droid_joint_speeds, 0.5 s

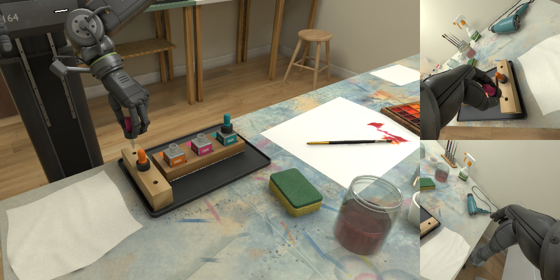R joints 126 38 -112 100 85 -68 63, 570 -142 347, 0 0 -100, 100 0 0, 81, tips 13 -10 103, 18 89 104, 3 90 105, -11 90 102, -24 88 86. L joints 99 17 -118 109 54 -78 119, 498 31 108, 0 -1 -100, -96 -29 0, 19, tips 13 -23 104, 20 -56 105, 5 -55 105, -8 -33 49, -18 -33 44. Torso joints 672. Base. Camera 1001 -169 442, -64 52 -57, 63 77 -1

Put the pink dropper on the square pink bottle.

[0.00, 0.00, 0.00, 0.00, 0.00, 0.00, 0.00, 0.00, 0.000, 0.000, 0.000, 0.000, 0.000, 0.000, 0.000, 0.000, 0.000, 0.000, 0.000, 0.000, 0.000, 0.000, 0.000, 0.31, -0.07, -0.42, -0.54, 0.78, 0.01, 0.46, 0.95, 0.000, -0.003, -0.001, -0.001, 0.003, -0.002, 0.000, 0.000, 0.000, 0.000, -0.002, -0.002, -0.001, -0.002, -0.002, 0.002, 0.000, 0.000, 0.000]
